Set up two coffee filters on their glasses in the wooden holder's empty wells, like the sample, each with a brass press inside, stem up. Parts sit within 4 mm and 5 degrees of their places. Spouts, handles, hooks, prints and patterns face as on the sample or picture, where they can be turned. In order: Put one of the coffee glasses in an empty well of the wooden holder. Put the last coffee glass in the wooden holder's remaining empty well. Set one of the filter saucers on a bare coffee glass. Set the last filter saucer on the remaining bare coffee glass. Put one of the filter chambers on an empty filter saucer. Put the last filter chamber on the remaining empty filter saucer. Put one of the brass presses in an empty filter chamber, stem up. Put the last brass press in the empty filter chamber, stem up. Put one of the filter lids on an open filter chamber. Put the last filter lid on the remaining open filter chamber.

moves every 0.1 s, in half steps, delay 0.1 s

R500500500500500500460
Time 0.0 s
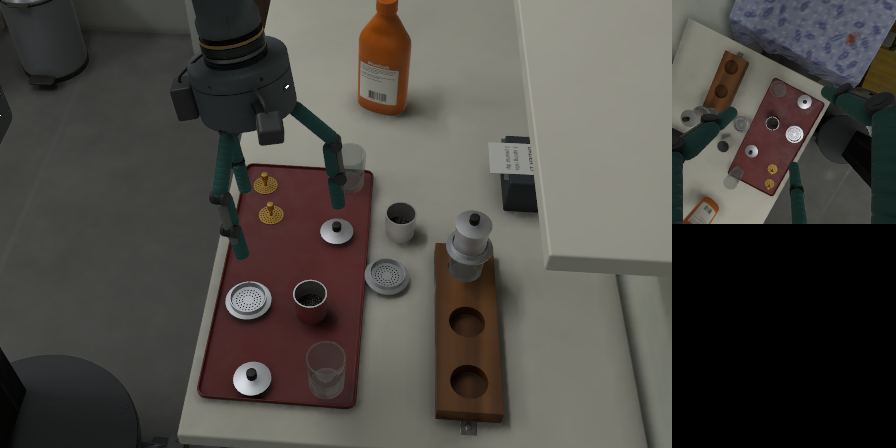C550 R483667397514596478457486411128e418578404

R500500500502514496460
R500500500505534492460
R500500500509558487461
R500500500513580481500
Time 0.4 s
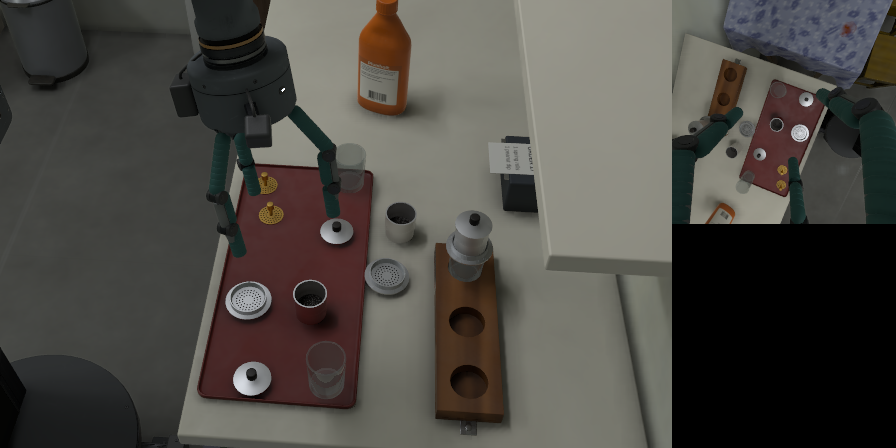C550 R483667397515596478441490420111e418578404

R500500500516594479500
R500500500516596479500
R500500500516598477500
R500500500516598477500
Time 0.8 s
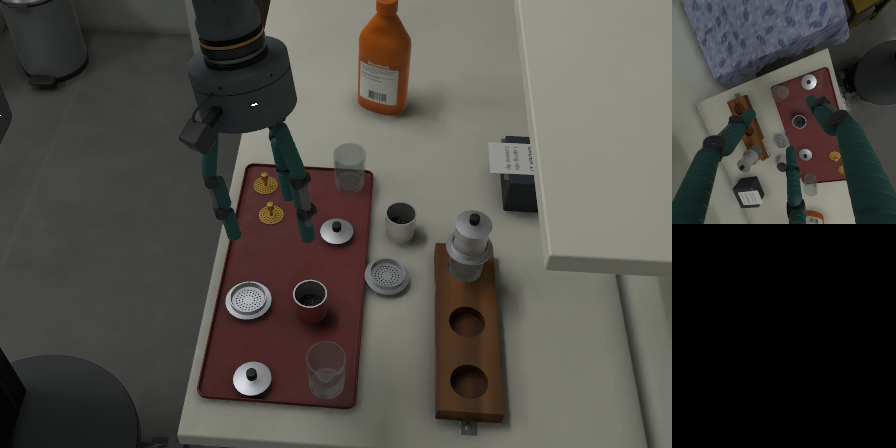C550 R483667397514597478403509477084e418578404

R500500500516596479500
R500500500516598479500
R500500500514598477500
R500500500514596477500
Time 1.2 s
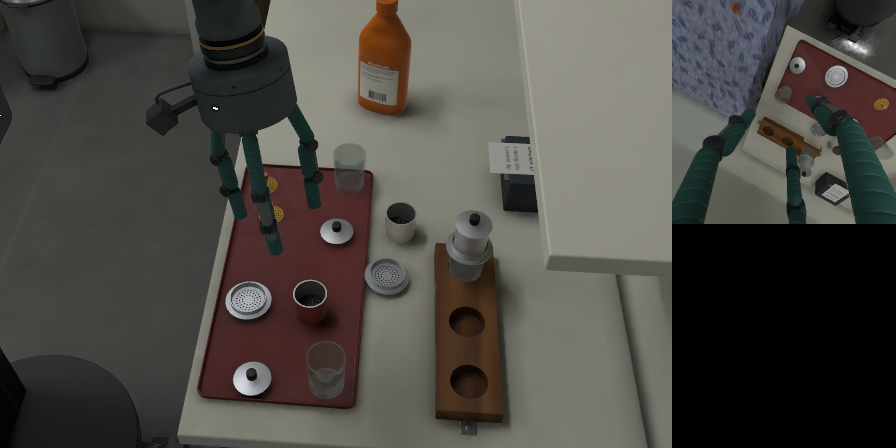C550 R483667397514597478417524550084e418577405

R500500502516596479500
R500500500516596479500
R500500500516596477500
R500500500516596477500e498500498
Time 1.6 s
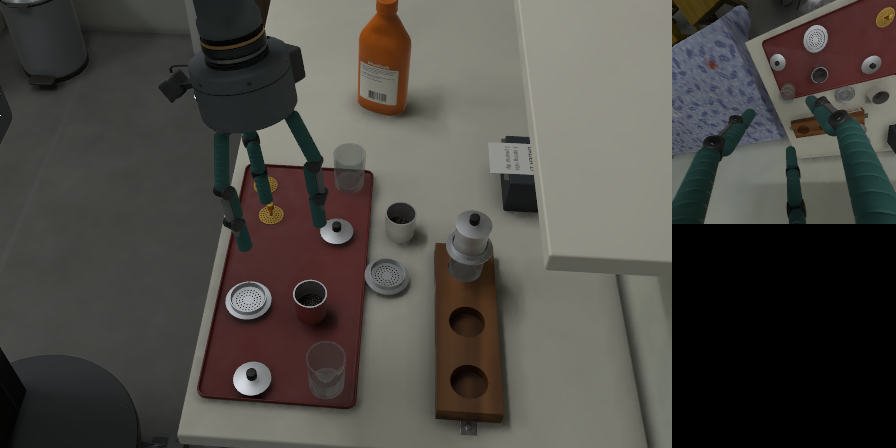C550 R483667397514597478476525594084e418577406

R500500500516598477500
R500500498514596479500
R500500500513588481500
R500500502511576483500
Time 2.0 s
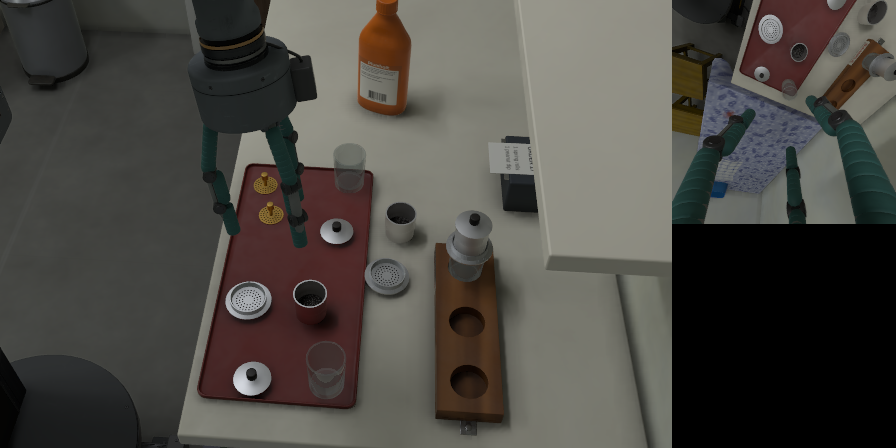C550 R483667397514597478549513586084e418577407

R502504496511558485500
R511508489513540485500
R515520483515532483500
R516534479517532483500
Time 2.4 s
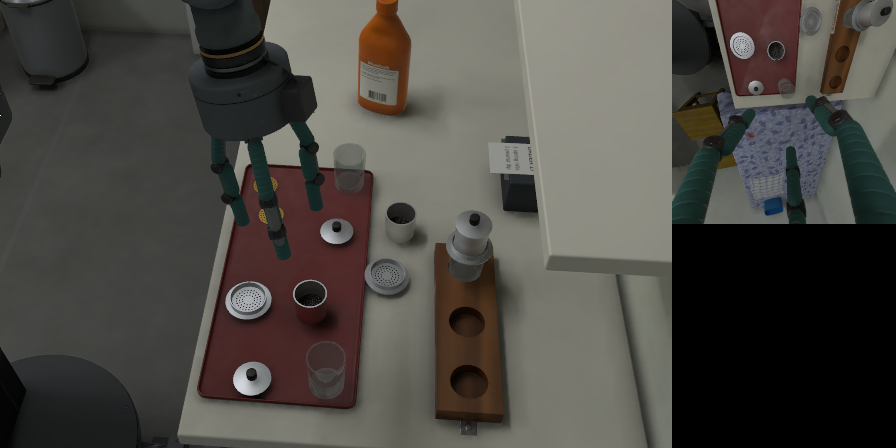C550 R485669396517597481580498560084e418576406

R516548477517530485500
R518560477515530485500
R518568477515530483500
R516572479515530483500
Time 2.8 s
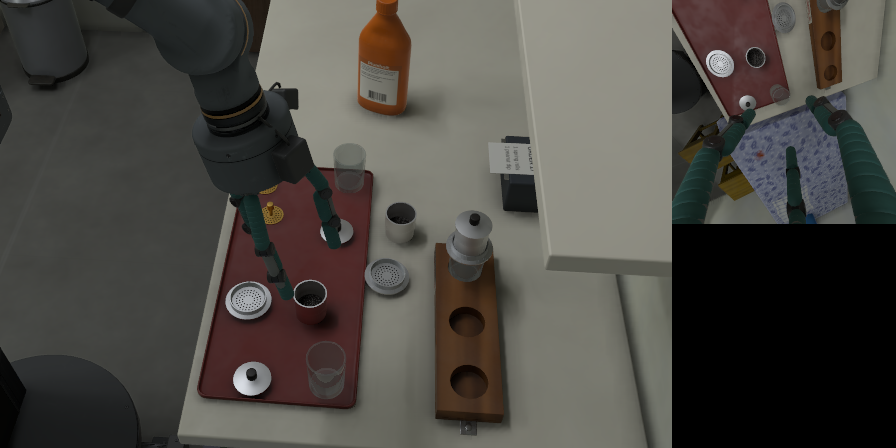C550 R489680391524596487591482538084e420578402

R511572481515530483500
R513570483515530485500
R511560487513526487500
R509546491511520489500
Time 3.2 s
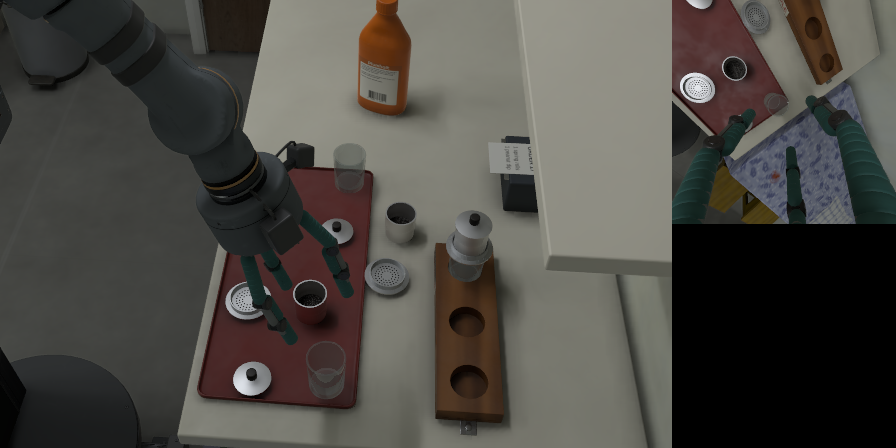C550 R492696387533594491594468513084e428582398

R508536495509518489500
R506534494509518491500
R508534499509518491500
R510532495509518491500
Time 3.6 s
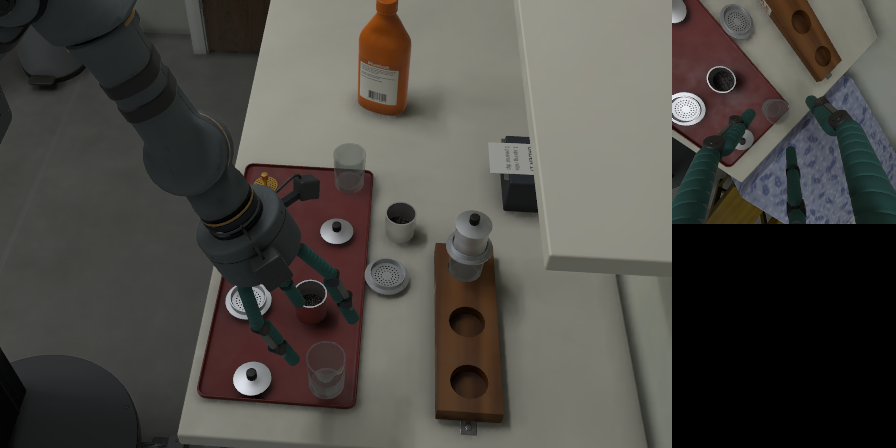C550 R494704385539592493592461497084e435586396

R506524494506512494500
R504514494502508496500
hold
hold
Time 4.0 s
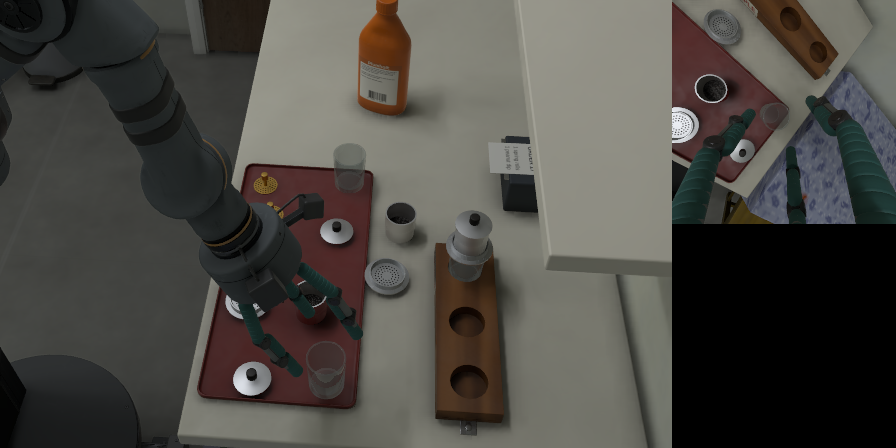C550 R495709384543590493589457487084e440589396

hold
hold
R504510498
R508520501502500500500
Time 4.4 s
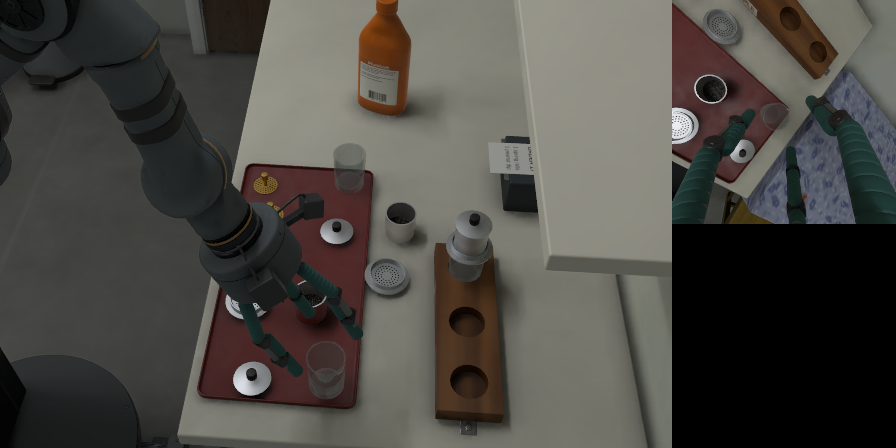C550 R495709384543590493589457487084e440589396

R514530499
R516536497
R516536497500498500500
R512530497
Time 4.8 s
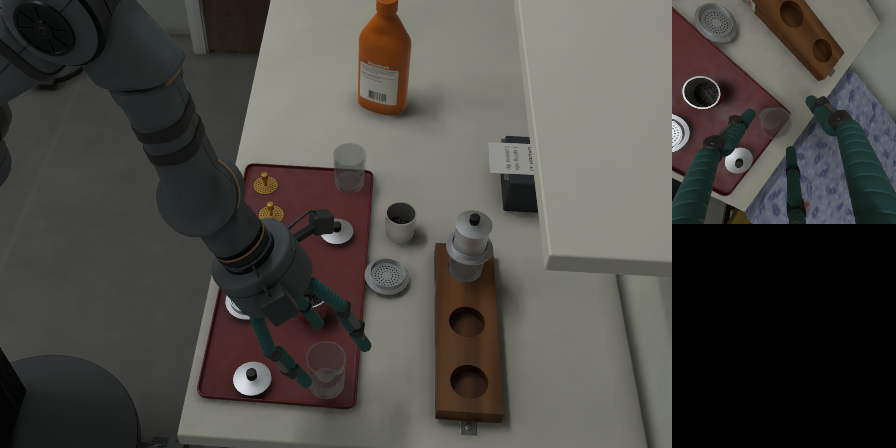C550 R498716384542590494589457487084e446594395

R510522497
R506516498500500498460
R504510500500500498460
R502506500500500500460
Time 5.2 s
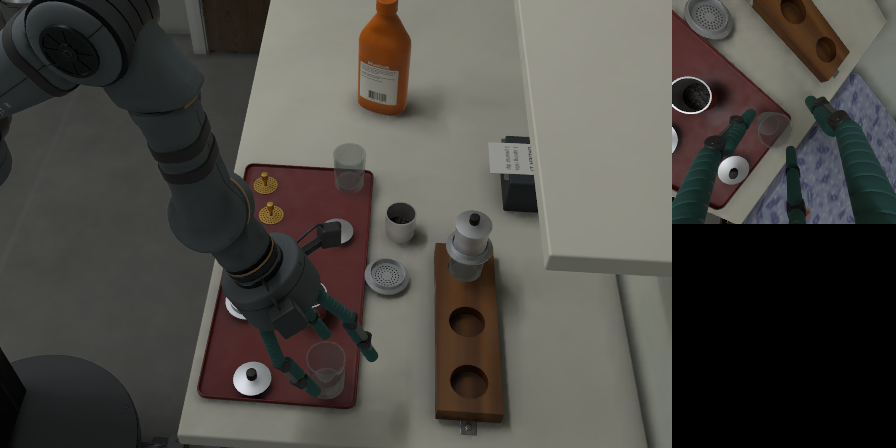C550 R500721384543590494589457488080e450599394

R502502500500500500460
R500500500500500500460
R500500500500500500460
R500500500500500500460
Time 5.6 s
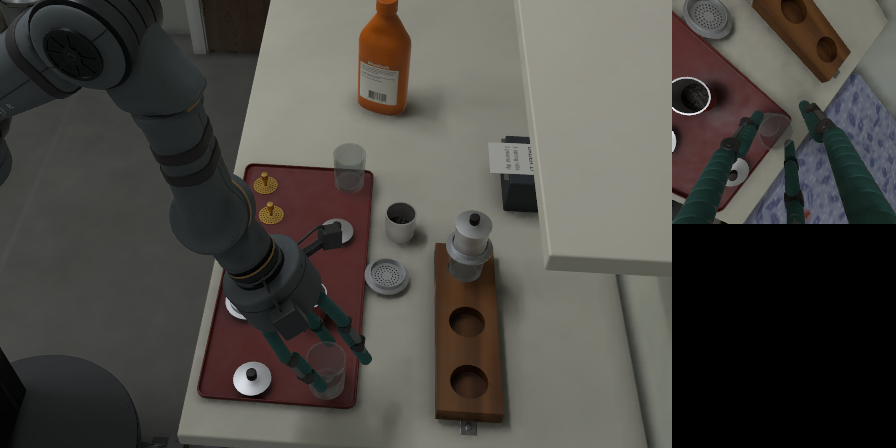C550 R500721384543590494589457488061e450599393

R500500500500500500460
hold
hold
hold
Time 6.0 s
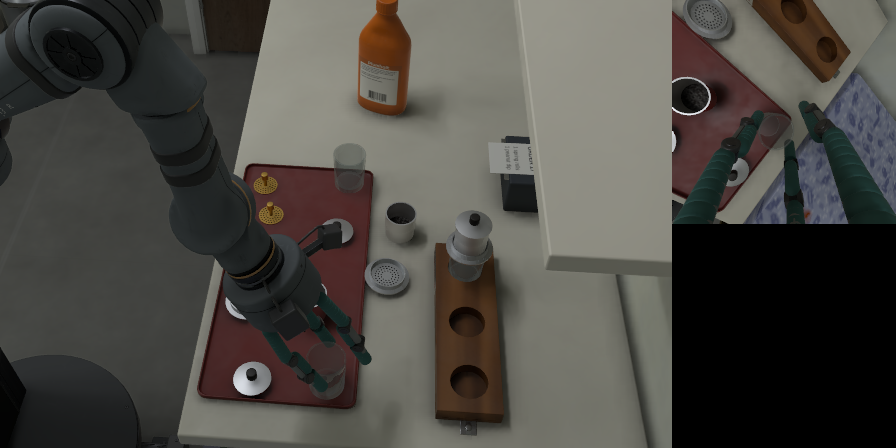C550 R500721384543590494589457488060e450599393

R500484500
R504468500
R523460510
R545460521
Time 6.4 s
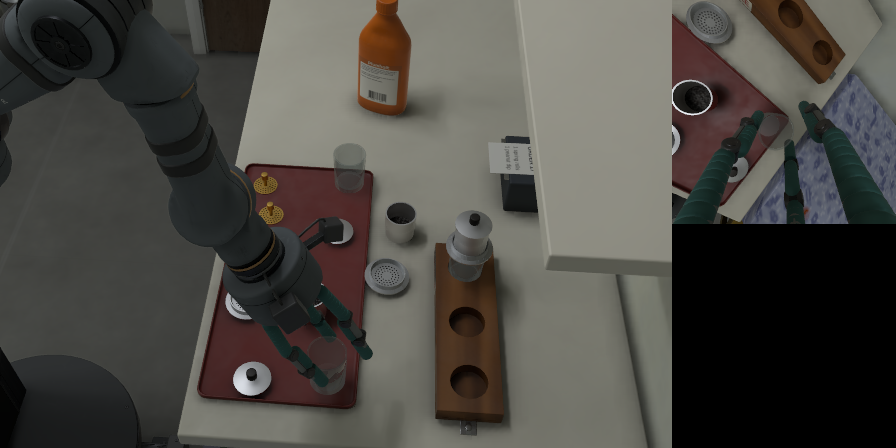C550 R501717384543590494589457487060e448597394

R552472526500498500500
R551482522
R547486517
R553486522
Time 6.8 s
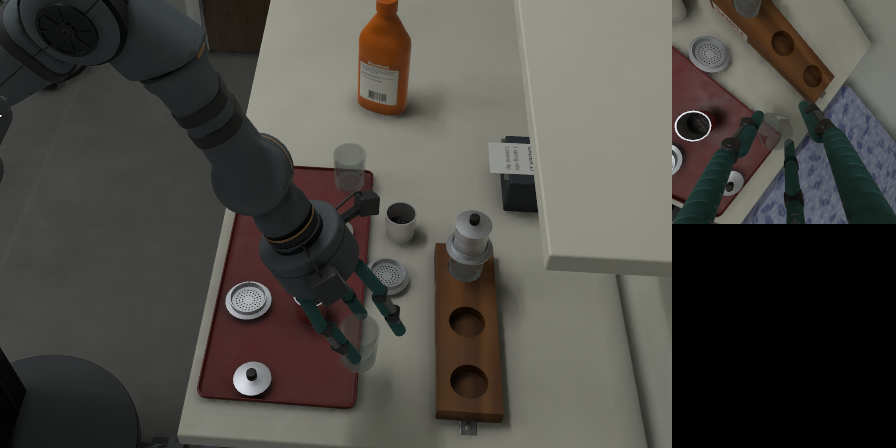C550 R512711389542590494590457488060e447596398

R570488533500498498500
R585488540500496498500
R589492541
R587496538500498498500
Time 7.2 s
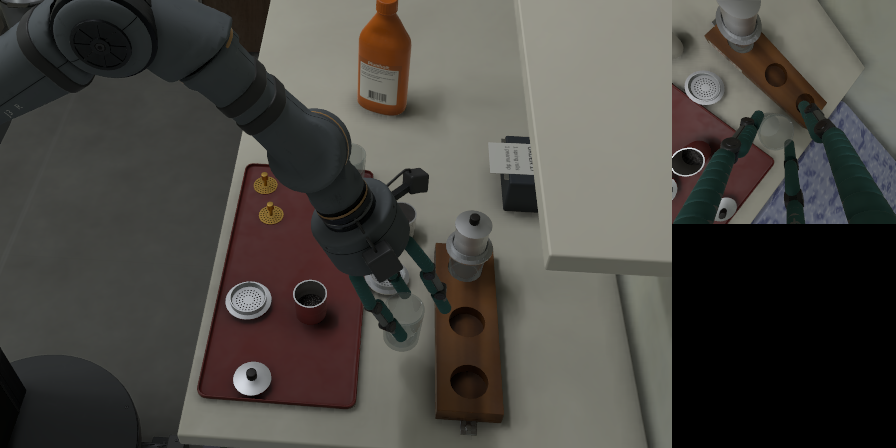C550 R528709396542591495590458489060e452602401

R582500536
R572504531498498498500
R558510524
R543514517500498496500
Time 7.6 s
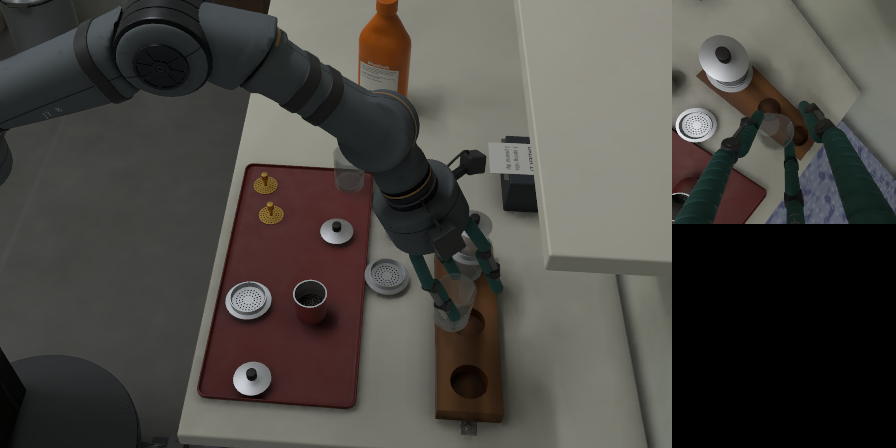C550 R545710404542591496590458491060e461614408

R525514508
R510512503
hold
hold
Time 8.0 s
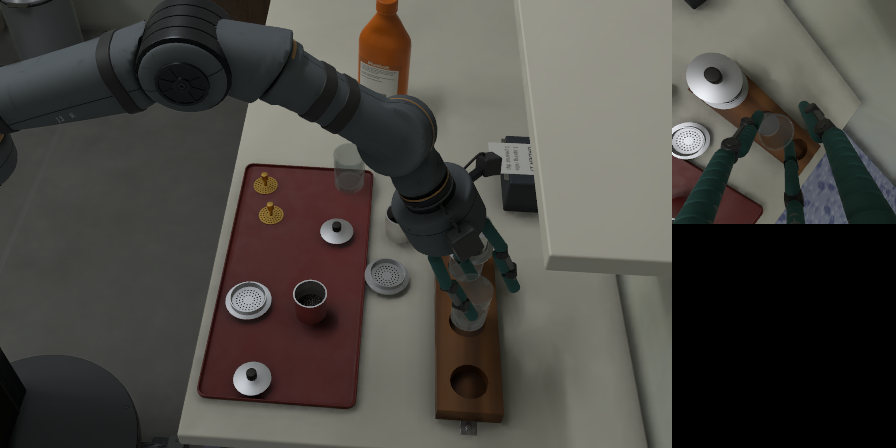C550 R549713406543590496590457491060e465620410

hold
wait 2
R502502500
R504506500
R502512500
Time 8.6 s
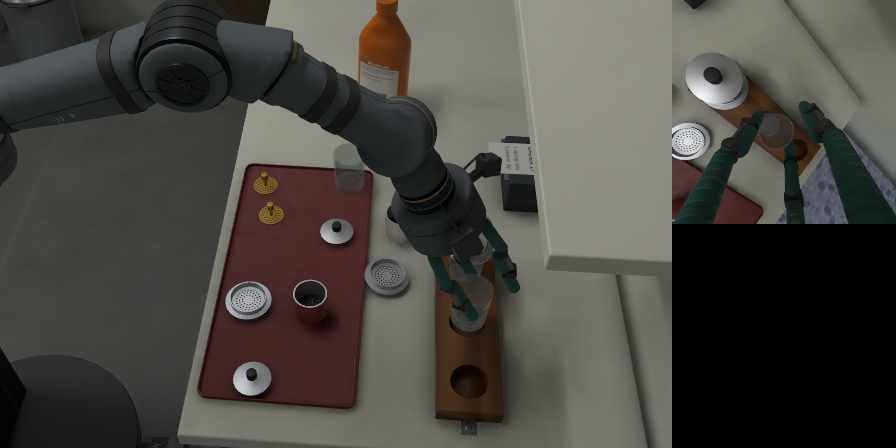C550 R549713406543590496590457491060e465621410

R500514500
R500516500
R500516500
R500518500
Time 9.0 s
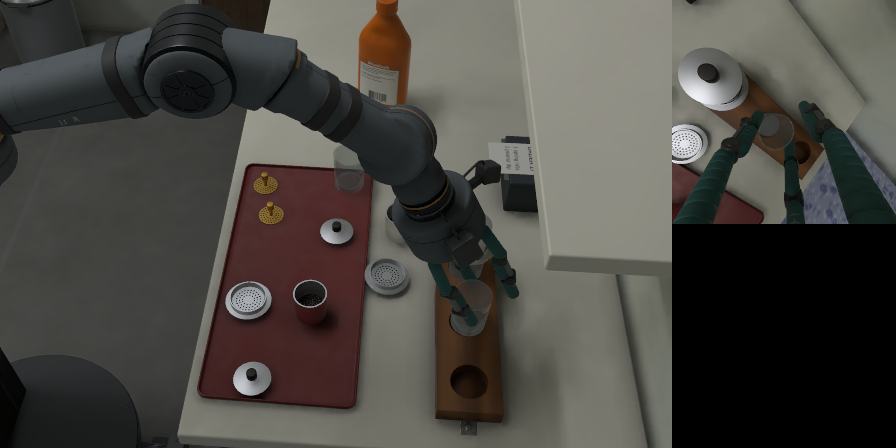C550 R550717406543590496590457491060e466623410

R500516500
R500512500
R500510500
hold
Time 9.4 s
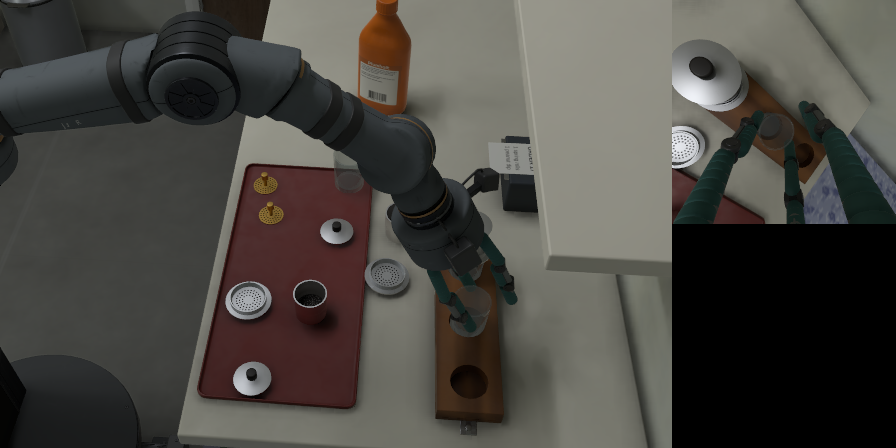C550 R550720406543590496590457491060e466625410

hold
hold
R500500500500500500514
hold
hold
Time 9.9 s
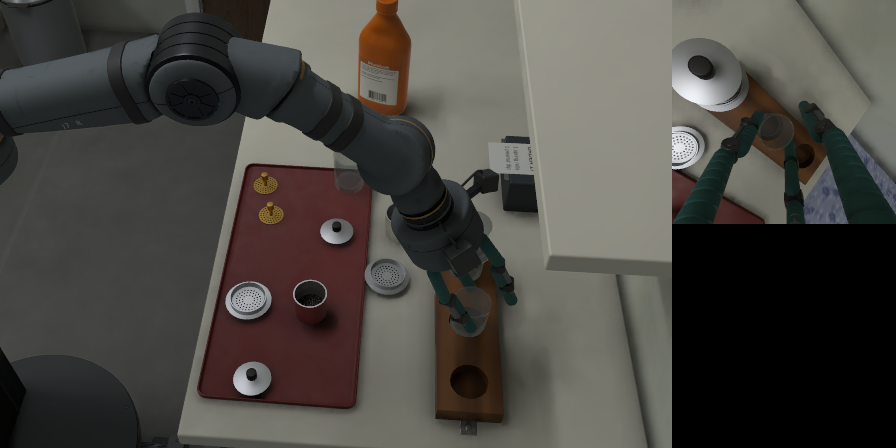C550 R550720406543590496590456491061e466625410

hold
hold
hold
R494486500
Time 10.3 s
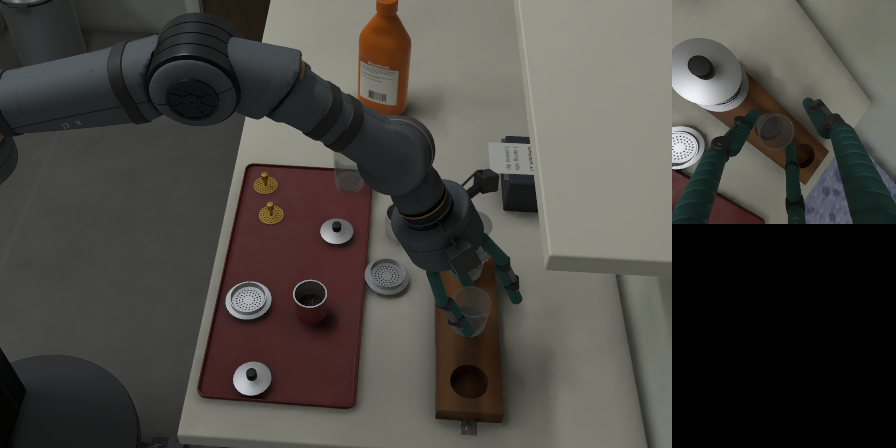C550 R550720406543590496590456491074e466625410

R486470503e486472495
R473454512500496500500
R462448525500490502510
R450450547500484502500
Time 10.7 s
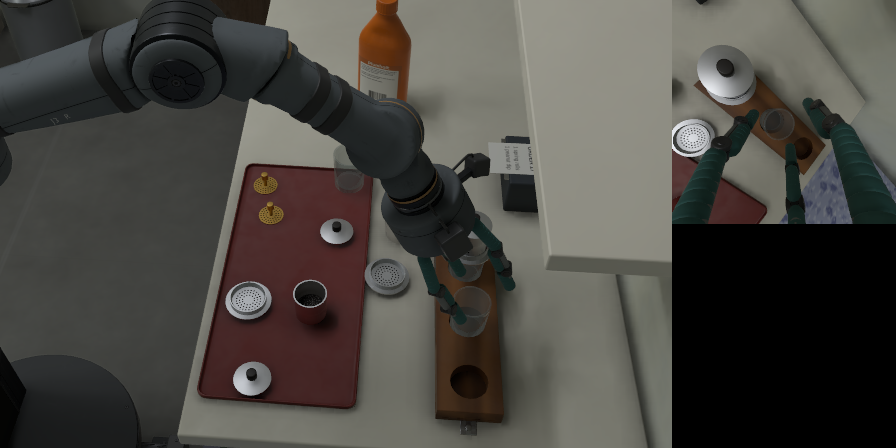C550 R546713408544590497590456493074e463619409

R443460566500480500500
R440468576500478500500
R438474580500478502500
R440482582502478502500
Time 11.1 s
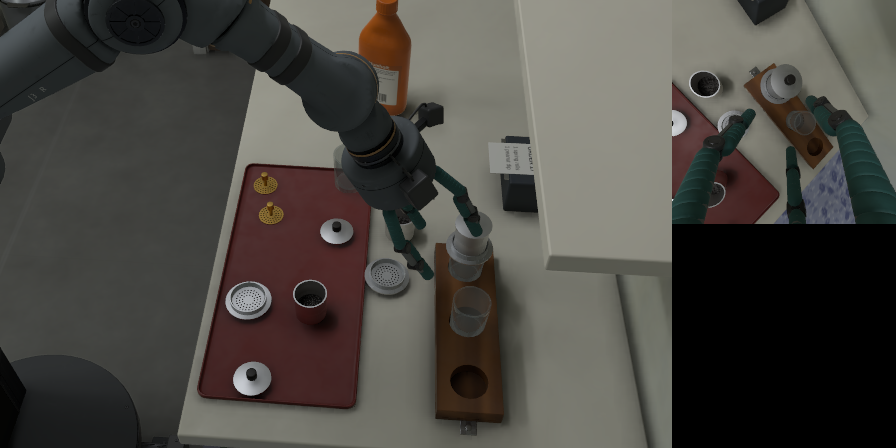C550 R533704422544590503589456507084e455605413

R442488586502476502500
R444492586500476502500
R445496588500476502500
R445500590500476500500
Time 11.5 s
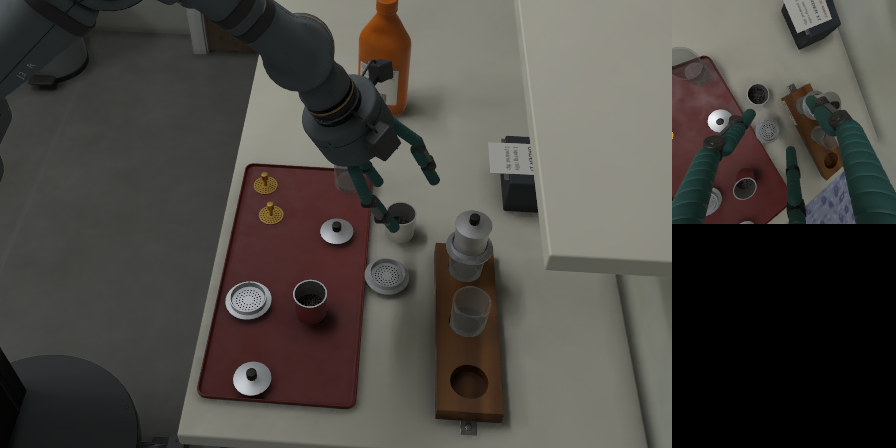C550 R521702440543590511587456523084e447597419

R447504588502476500500
R449510591502478502500
R453516589500478502500
R462524585500476500500
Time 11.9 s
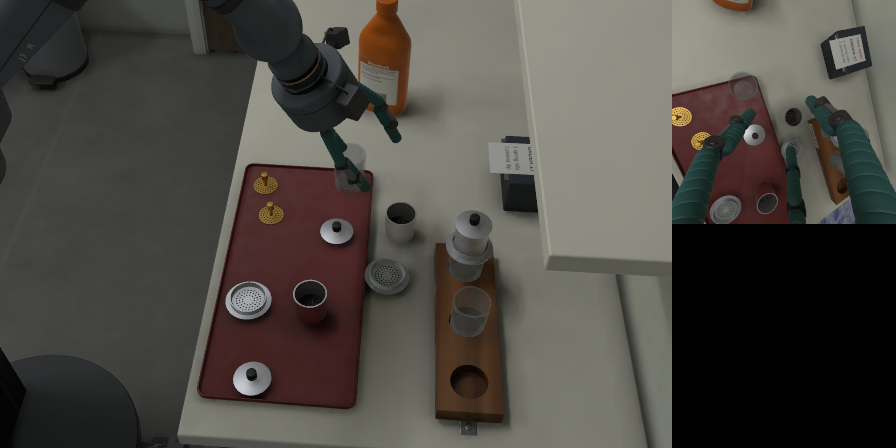C550 R509703460540590518582456537084e443595428

R468530576500476500500
R482532557502480500500
R493534542502484500500
R500528524500490500500
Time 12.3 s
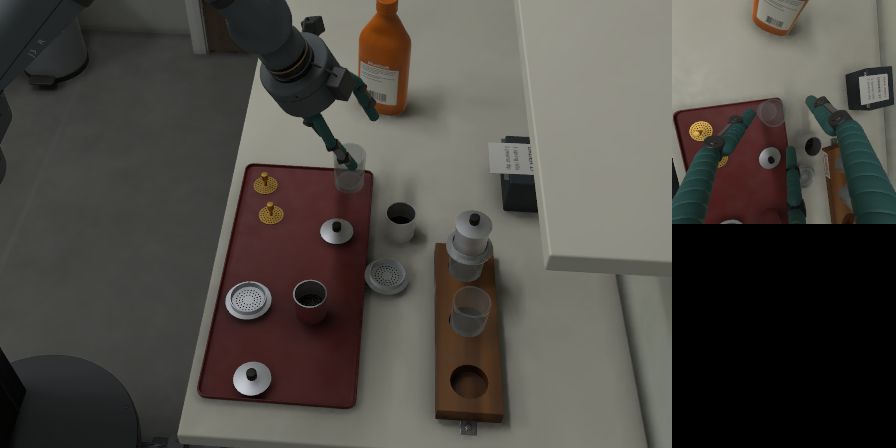C550 R504710474537590525575456550084e443599435

R503518512500494500500
R504508504
hold
hold
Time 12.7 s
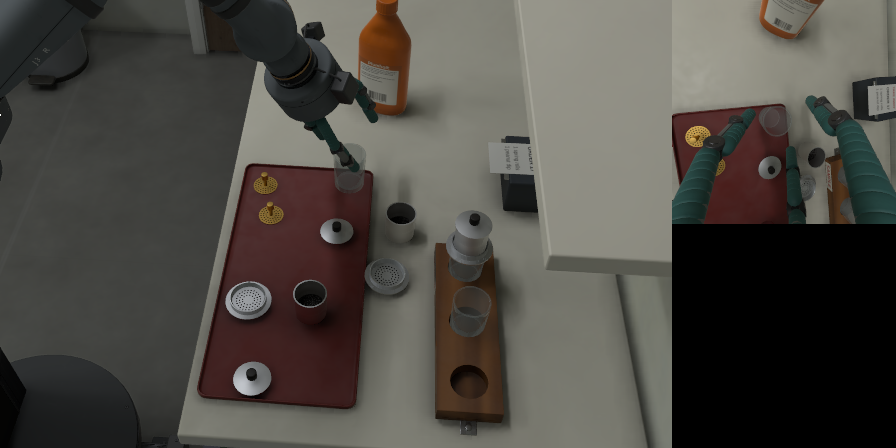C550 R505713477536590526572456553084e444604437

hold
R504510502
R508520505
R512528507
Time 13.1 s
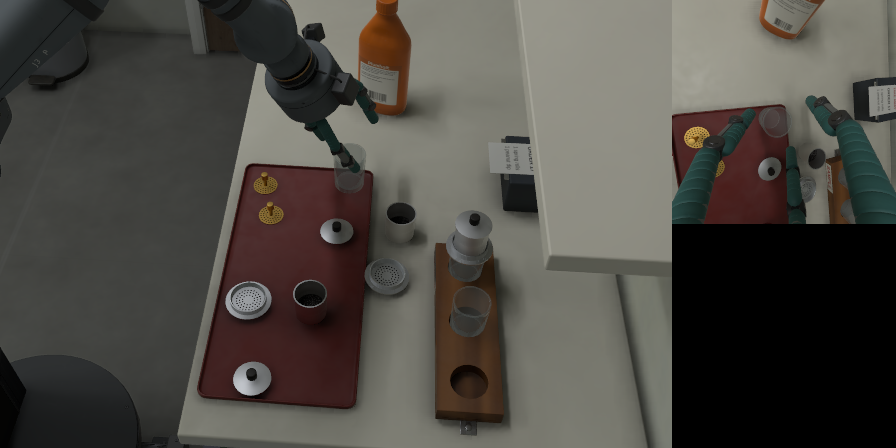C550 R505714477536590526572456553084e445605437

R511530509
R510524507
R508516505502498500460
R504510502502498500460
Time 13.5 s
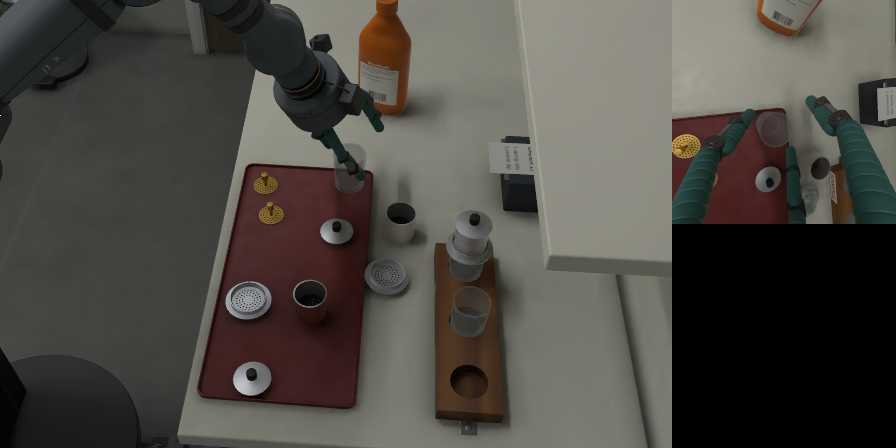C550 R508720479536590526572456553084e447610439

R502506500500500500460
R500502502500500500460
R500502502500500500460
R500500498500500500460
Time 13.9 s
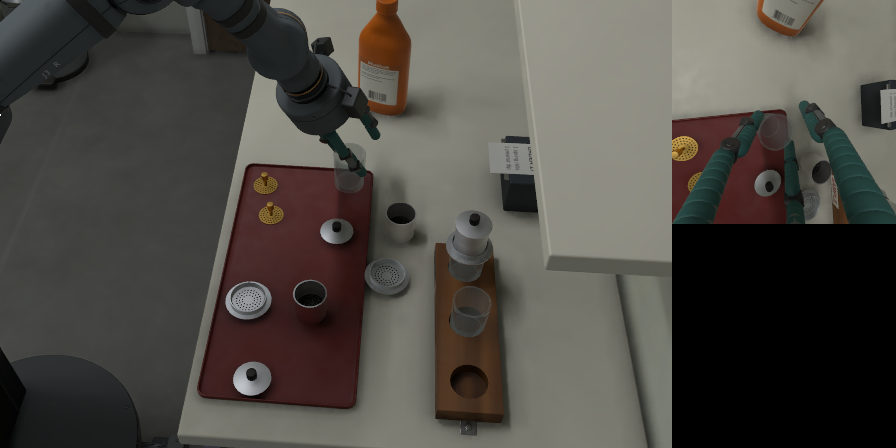C550 R508721479535590527572456553061e448612438

R500500500500500500460
R500500500500500500460
hold
R500500500
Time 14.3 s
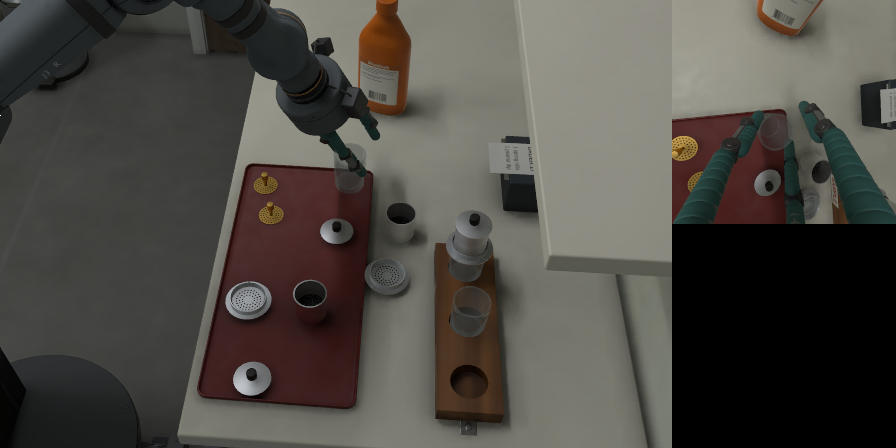C550 R508721479535590527572456553060e448612438

R500490500
R500476500
R505458490500502500500
R514446471500508500500
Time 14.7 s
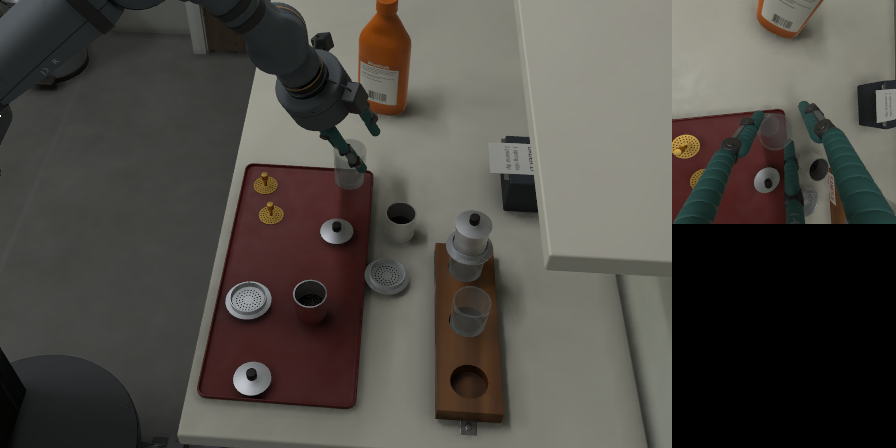C550 R508718479535590527572456553060e447610438

R522444447500512500500
R531448428500516500500
R538456415500520500500
R539464409500522500500e500488450
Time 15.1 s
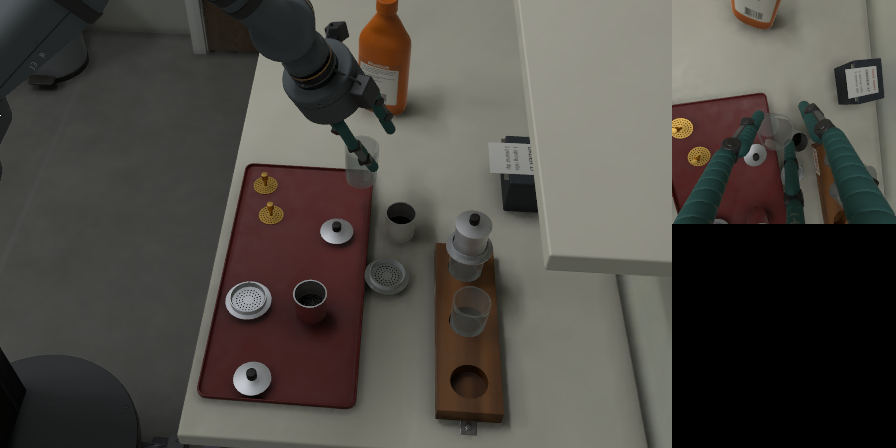C550 R513706466538590523577456545060e446602431

R539470409500522500500
R539474407500522500500
R541478407500522500500
R541482407498520500500
